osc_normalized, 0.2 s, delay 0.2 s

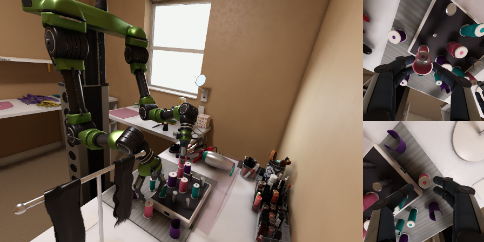R 552 -267 109, 15 -13 -98, -64 -77 0, 39, tips 0 -29 145, 12 28 147, -12 28 147. L 578 -28 158, -1 2 -100, 34 -94 -2, 29, tips 0 23 145, 12 -25 147, -12 -22 146. Base. Camera 811 -703 593, -34 88 -32, 91 40 12

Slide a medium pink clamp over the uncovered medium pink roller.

[-0.002, 0.003, -0.028, 0.000, 0.000, 0.000, 0.38, 0.000, 0.000, 0.000, 0.000, 0.000, 0.000, 0.000, 0.000, 0.000, 0.001, 0.001, -0.006, -0.005, -0.008, 0.000, 0.77, 0.000, 0.000, 0.000, 0.000, 0.000, 0.000, 0.000, 0.000, 0.000, 0.000, 0.000, 0.000]
